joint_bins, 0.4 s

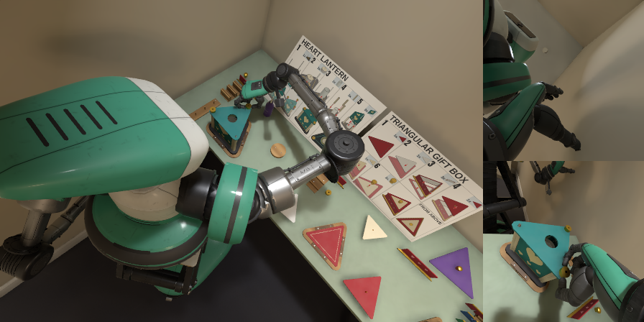R joints 109 55 -109 94 132 -65 -74, 482 -174 131, 0 1 -100, -15 99 1, 13, tips 15 28 107, 22 66 108, 7 44 71, -10 40 65, -21 40 58. L joints -54 14 1 133 20 87 -73, 223 304 240, 53 65 54, 3 62 -78, 96, tips 15 12 123, 21 -106 124, 4 -106 125, -13 -107 122, -28 -104 102. Torso joints 237. Base. Camera -99 -195 945, 40 0 -92, 22 -97 10

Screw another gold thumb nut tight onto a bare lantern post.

128 128 128 128 128 128 128 2 127 134 127 129 121 127 128 128 128 128 128 128 128 128 128 128 128 128 128 128 128 128 255 128 128 128 128 128 128 128 128 128 128 128 128 128 128 128 128 128 128 128
